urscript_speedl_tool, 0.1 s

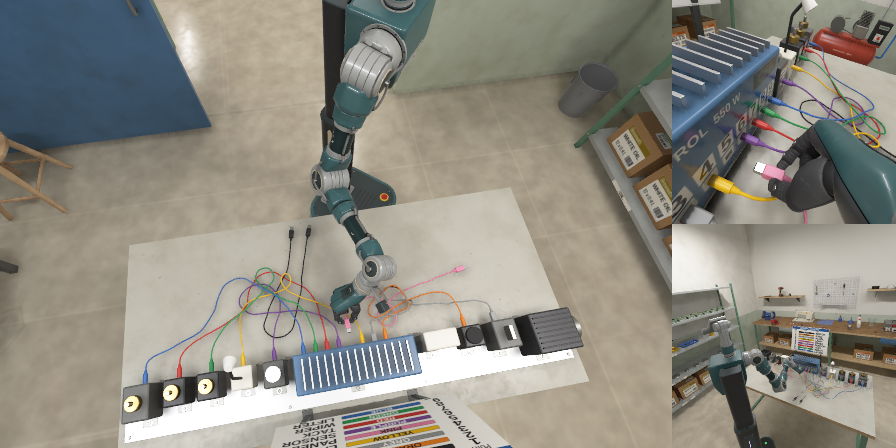R 40 1087 143, 9 91 -40, -98 1 -19, 4, tips 17 33 125, 16 59 126, 7 45 62, -10 43 56, -22 42 51. Base. Camera 1142, 1 92 39, 100 -1 0

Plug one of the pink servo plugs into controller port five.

speedl(in_tool([0.011, 0.001, 0.005, -0.01, 0.00, 0.04]), a=5)
rq_move(255)
set_thumb([0.002, -0.010, 0.000])
set_index([0.000, 0.000, 0.000])
set_middle([0.000, 0.000, 0.000])
set_ring([0.000, 0.000, 0.000])
set_little([0.000, 0.000, 0.000])
set_base([0.000, 0.000, 0.00])
